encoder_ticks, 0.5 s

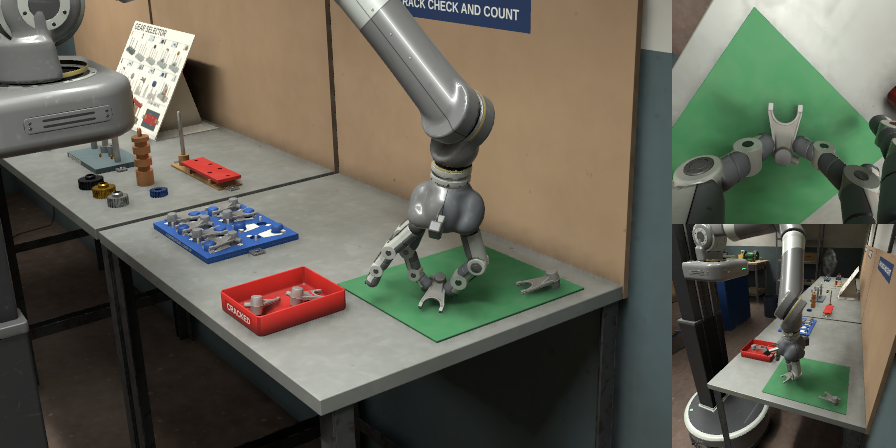R joints -2 75 -43 89 53 65 139, 563 -231 42, -2 18 -98, -64 75 15, 18, tips 0 -23 175, 30 99 174, 0 19 178, -30 100 174. Torso joints 945. Base. Camera -252 -1370 652, 46 82 -34, 86 -50 -5
2029,2905,1560,3061,2653,2783,3629,18,0,-23,175,30,99,174,0,19,178,-30,100,174,945,0,0,2048

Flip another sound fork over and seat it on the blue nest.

2171,2868,1660,3031,2597,2876,3366,3,0,-15,172,30,95,176,0,7,174,-30,96,175,945,0,0,2048
